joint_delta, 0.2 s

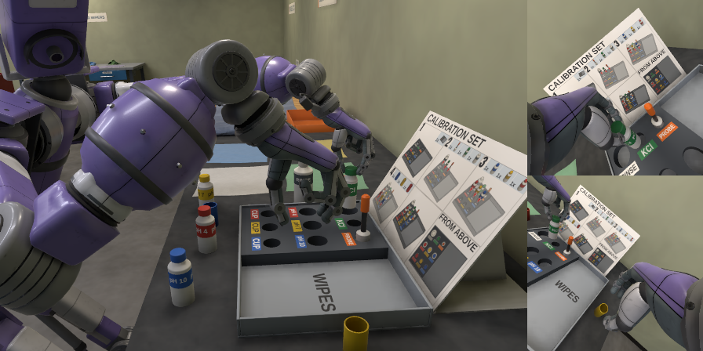R joints 97 59 -34 98 69 -92 17, 561 -324 233, 0 0 -100, 99 17 0, 44, tips 15 17 124, 24 76 125, 6 76 125, -10 40 66. L joints 125 11 -86 54 70 -66 37, 714 20 171, -1 0 -100, -99 16 1, 20, tips 15 -29 125, 24 -64 126, 6 -63 125, -10 -43 56. Torso joints 384. Base. Camera 493 -816 480, 3 93 -36, 100 -4 -3

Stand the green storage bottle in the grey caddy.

R500500500500500501500499t500500500i500500500m500500500r500500500 L484474504447499526470485t503481494i498511497m500508497r500500500 B500500500
